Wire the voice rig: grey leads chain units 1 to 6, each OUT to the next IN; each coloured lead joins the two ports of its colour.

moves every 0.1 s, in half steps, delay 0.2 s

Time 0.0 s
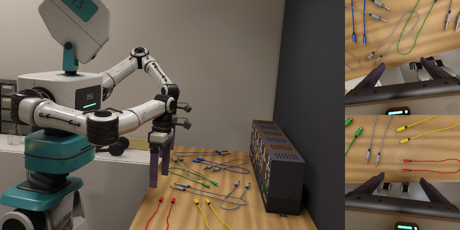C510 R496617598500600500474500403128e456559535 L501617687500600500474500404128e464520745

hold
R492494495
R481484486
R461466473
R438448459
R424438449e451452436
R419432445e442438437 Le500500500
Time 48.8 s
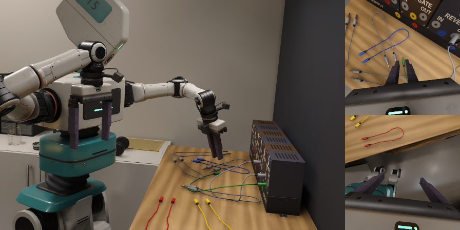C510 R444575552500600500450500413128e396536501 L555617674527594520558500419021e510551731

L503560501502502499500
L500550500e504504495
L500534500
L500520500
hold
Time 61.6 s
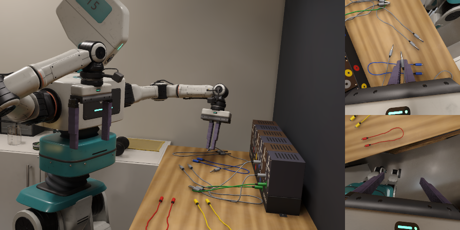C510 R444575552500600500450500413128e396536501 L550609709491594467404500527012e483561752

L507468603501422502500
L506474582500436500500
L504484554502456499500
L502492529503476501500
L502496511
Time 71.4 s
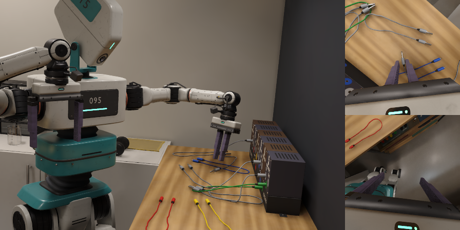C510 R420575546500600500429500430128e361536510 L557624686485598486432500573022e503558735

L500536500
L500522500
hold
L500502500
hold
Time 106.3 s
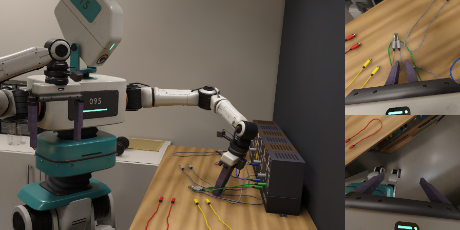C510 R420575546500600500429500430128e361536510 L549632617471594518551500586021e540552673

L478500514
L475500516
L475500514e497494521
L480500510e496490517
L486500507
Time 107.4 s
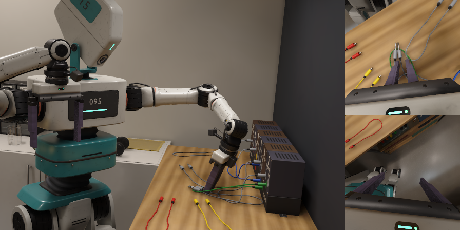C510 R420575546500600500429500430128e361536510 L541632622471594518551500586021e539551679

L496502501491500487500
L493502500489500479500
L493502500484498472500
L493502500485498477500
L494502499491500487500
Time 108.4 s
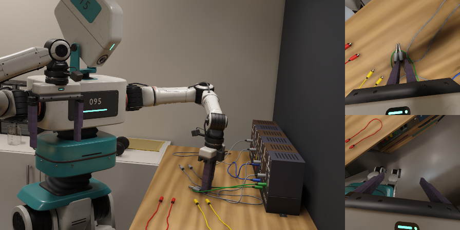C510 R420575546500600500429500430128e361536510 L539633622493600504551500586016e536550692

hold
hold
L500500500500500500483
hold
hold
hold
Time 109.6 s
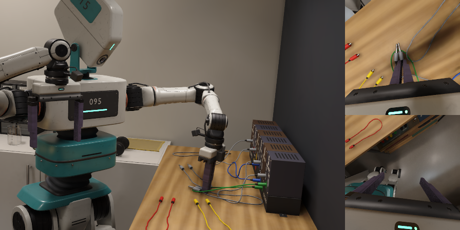C510 R420575546500600500429500430128e361536510 L539633622492600505551500586006e536550691

L522498490
L524498489
L522500490
L514500493
L509500496
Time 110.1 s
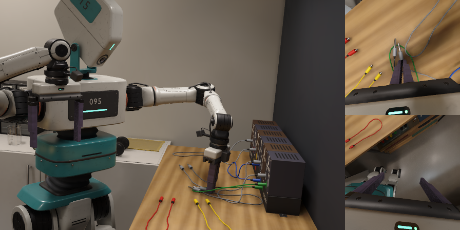C510 R420575546500600500429500430128e361536510 L545633619492600505551500586006e537550688

hold
L502500499
hold
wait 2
L500500500500500500515
hold
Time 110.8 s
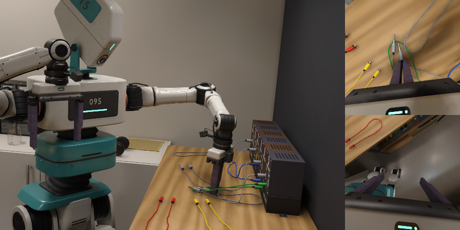C510 R420575546500600500429500430128e361536510 L546633618492600505551500586006e538550688

hold
hold
hold
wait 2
L497500502501500502500
L492500505502500503500
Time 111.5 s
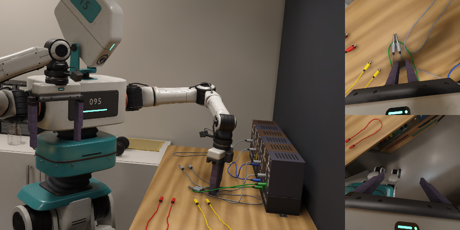C510 R420575546500600500429500430128e361536510 L546633618492600505551500586021e538550688

L486500507504500507500
L482500509507500510500
L480500510507500510500
L482500509504500509500
L488500508503500508500
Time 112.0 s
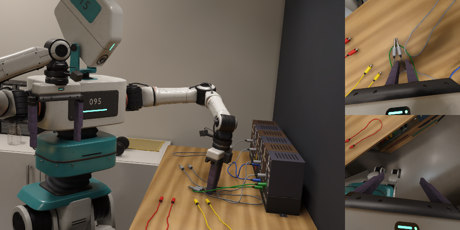C510 R420575546500600500429500430128e361536510 L543633621486599509551499586021e538550687

L493500507503500505500
L497500502
hold
hold
hold
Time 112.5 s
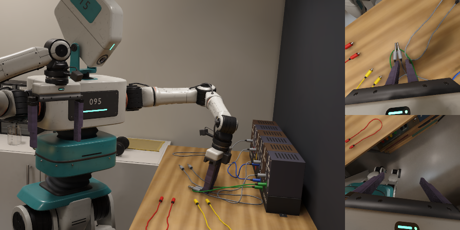C510 R420575546500600500429500430128e361536510 L541633622482598511551500586021e538551686

hold
L497500499496496493497
L496500501494494487500
L492502503493494486500
L493502500492494488500
L496500501496496493500
hold
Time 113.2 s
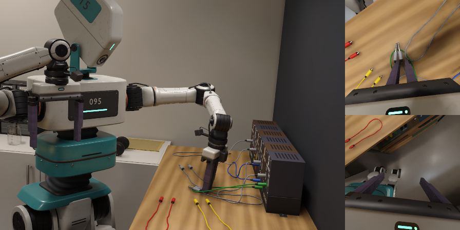C510 R420575546500600500429500430128e361536510 L539633622491599506547500588018e536551692

hold
hold
hold
L500500500500500500482
hold
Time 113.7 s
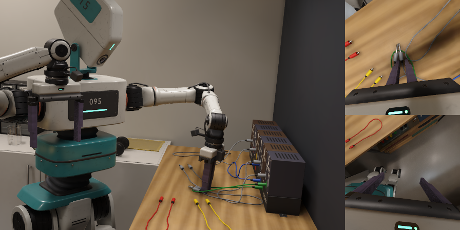C510 R420575546500600500429500430128e361536510 L539633622492600504546500589018e536551692

hold
hold
hold
hold
L500496500
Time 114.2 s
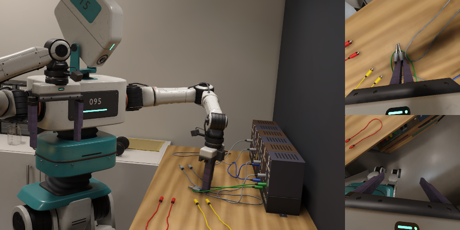C510 R420575546500600500429500430128e361536510 L539633622492600504546500589006e536551692

L500486500
L490478507500502500500
L473472517500504500500
L461476528500506500500e487494532
L452488536501508502500e485496536
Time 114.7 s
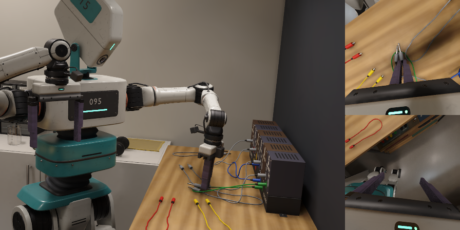C510 R420575546500600500429500430128e361536510 L537628624493600504547500588006e535550695

L447498539501508502500
L447502539501510502500
L451510534501510502500
L459522529501506502500
L473526520500504500500
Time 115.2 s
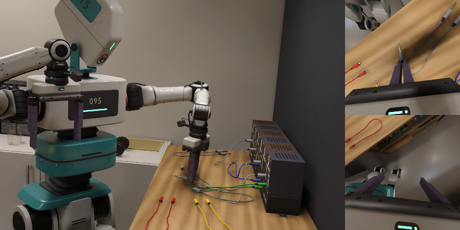C510 R420575546500600500429500430128e361536510 L523628634493600505555500584006e531552705

L488524508500502500500
L498516501
hold
hold
L500500500
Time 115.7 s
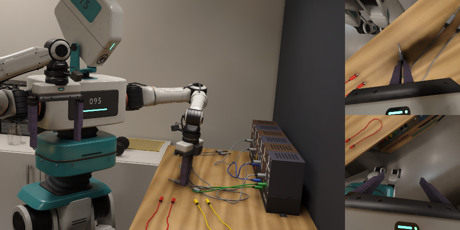C510 R420575546500600500429500430128e361536510 L519633637493600505556500583006e530553707

hold
hold
L500500500500500500518
hold
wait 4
L498500501501500502500
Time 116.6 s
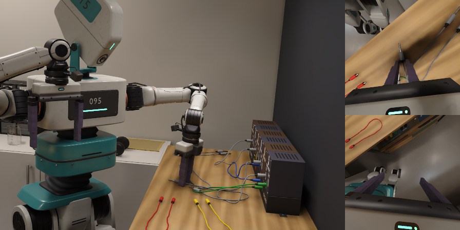C510 R420575546500600500429500430128e361536510 L519633637493600505556500583024e530553707

L495500503503500505500
L492498505508500512500
L487498509511500517500
L482498512513500520500
L482498512513500520500
L485498510511500517500
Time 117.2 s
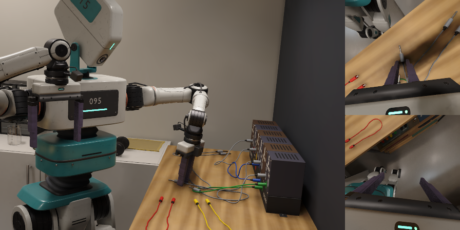C510 R420575546500600500429500430128e361536510 L517632638483598512556500583024e532553704

L490498507508500512500
L493498504504500507500
hold
hold
hold
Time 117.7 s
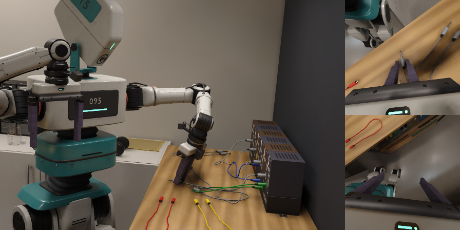C510 R420575546500600500429500430128e361536510 L514632640472594519556500583024e533553701

hold
hold
L500500500500500500476
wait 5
L504492499500506500500
L510476501500516500500
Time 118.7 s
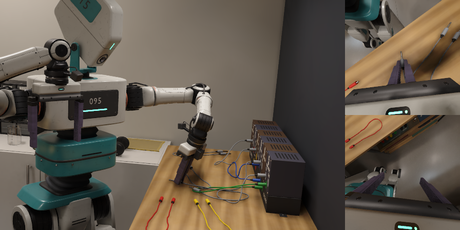C510 R420575546500600500429500430128e361536510 L514632640472594519556500583012e533553701

L523452499500532500500
L537424498503554501500e511468466
L548416497503572501500e513462461
L560428497500582500500e509466466
L567448497500586500500
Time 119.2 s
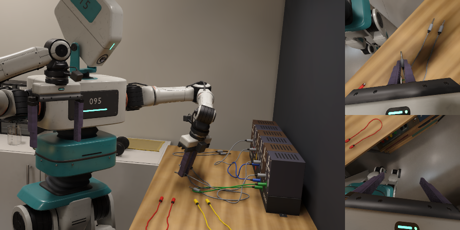C510 R420575546500600500429500430128e361536510 L520619640480594527580500560012e535547695

L570464497500588500500
L572476496500588500500
L572482496502588499500
L572484496502590499500
L572486496500590500500
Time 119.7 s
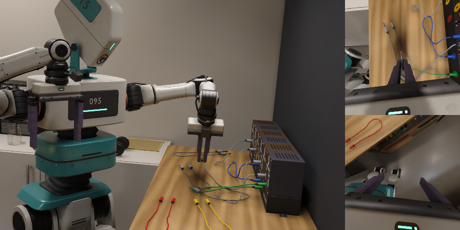C510 R420575546500600500429500430128e361536510 L539607639506594534598500482012e536544691

L573486498500588500500e486504538
L573484498500588500500e482504543
L573484495500588500500
L573488495500588500500
L574500497500584500500
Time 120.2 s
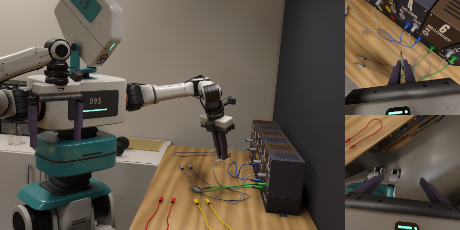C510 R420575546500600500429500430128e361536510 L559603638529594518552500414012e532546702

L576520496500574500500
L562532496502552499500
L537534498501524497500
L516524499499508498500
L504510499500502500500
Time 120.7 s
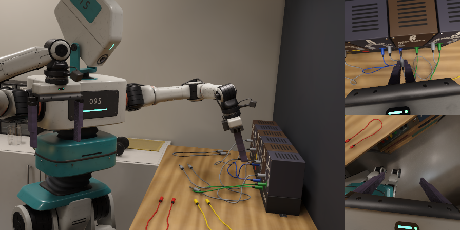C510 R420575546500600500429500430128e361536510 L578607637534594497491500400012e529550708

hold
hold
L500500500
hold
hold
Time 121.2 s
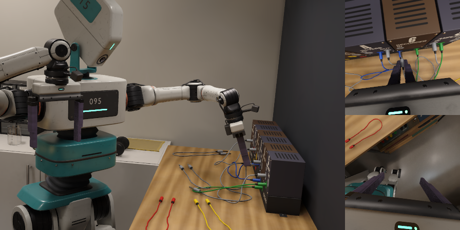C510 R420575546500600500429500430128e361536510 L579609636534594497490500401012e529551708

L502500499499500496500
L502500499498500494500
L504500499498500494500
L510500501498500494500
L514502500499500496500
L518500498
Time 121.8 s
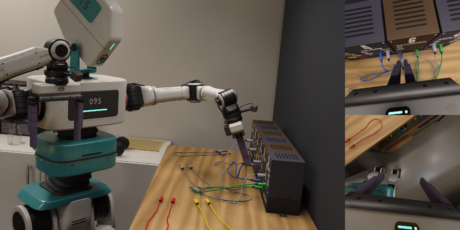C510 R420575546500600500429500430128e361536510 L580609636539592496490500401012e528551709

L524500496
L529500498
L531500496
L531498496
L536498496
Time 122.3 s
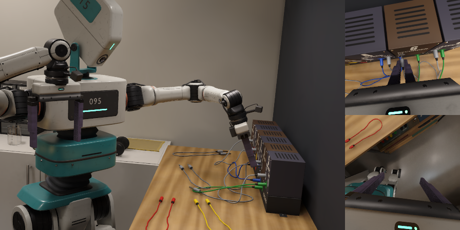C510 R420575546500600500429500430128e361536510 L586609636538592496489500401012e530550707

L546498497
L536498496
hold
hold
hold
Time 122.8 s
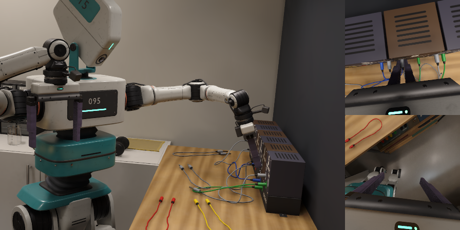C510 R420575546500600500429500430128e361536510 L589609635536593497489500401012e531550704

L512498500
L500500500
L497500499
L497498499
hold
L497498499
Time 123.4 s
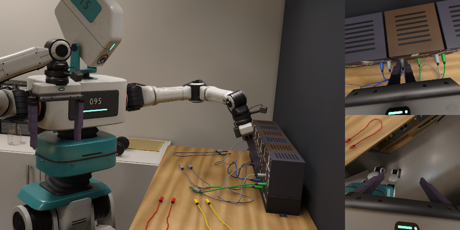C510 R420575546500600500429500430128e361536510 L589609635539592496490500401012e530550706

L497498499500500500510
hold
hold
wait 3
L498498501
L488488500
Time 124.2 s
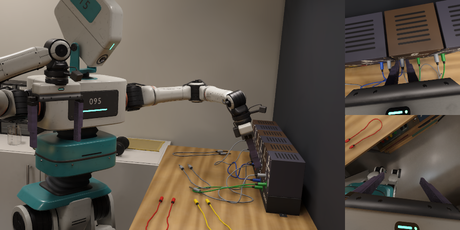C510 R420575546500600500429500430128e361536510 L589609635539592496490500401022e530550706

L472476501500494500500
L447464499500474500500e501484494
L426460496500454500500e509474480
L421474489501436502500
L427494483499422503500
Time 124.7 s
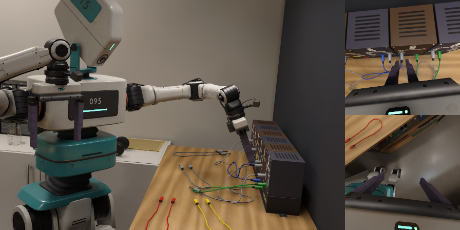C510 R420575546500600500429500430128e361536510 L578602635540592503508500400022e530547705

L435510480499414503500
L440516482499412503500
L443518482499414503500e517484431
L445518481498414501500e512482437
L445518481497414499500e507480448
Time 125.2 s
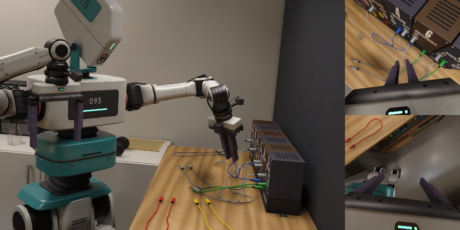C510 R420575546500600500429500430128e361536510 L560604631524593529576500436022e537542686

L444518479496414501500e504488459
L446518480496414501500e504502473
L445518481498414501500e504506483
L445518481497414499500e502504492
L445518481497416499500
